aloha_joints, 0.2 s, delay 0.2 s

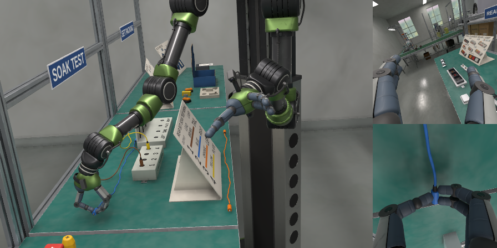R joints -10 31 47 155 56 70, 674 -117 833, 0 23 -97, -70 70 17, 6, tips 0 -11 127, 12 13 130, -12 11 130. L joints 32 0 132 35 -69 46, 571 464 1253, 81 58 -7, 50 -75 -43, 126, tips 0 75 145, 12 -74 147, -12 -74 147. Torso joints 734. Base. Camera 1226 1068 1556, -60 -73 -32, -75 66 -9
[0.550, 0.000, 2.299, 0.603, -1.196, 0.800, 1.00, 0.000, 0.075, 0.145, 0.012, -0.074, 0.147, -0.012, -0.074, 0.147, -0.183, 0.536, 0.823, 2.706, 0.971, 1.221, 0.05, 0.000, -0.011, 0.127, 0.012, 0.013, 0.130, -0.012, 0.011, 0.130, 0.734, 0.000, 0.000, 0.000]

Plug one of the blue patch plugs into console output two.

[0.551, 0.000, 2.299, 0.604, -1.196, 0.799, 1.00, 0.000, 0.075, 0.145, 0.012, -0.074, 0.147, -0.012, -0.074, 0.147, -0.167, 0.541, 0.845, 2.771, 1.007, 1.167, 0.00, 0.000, 0.000, 0.121, 0.012, 0.001, 0.123, -0.012, -0.001, 0.123, 0.734, 0.000, 0.000, 0.000]
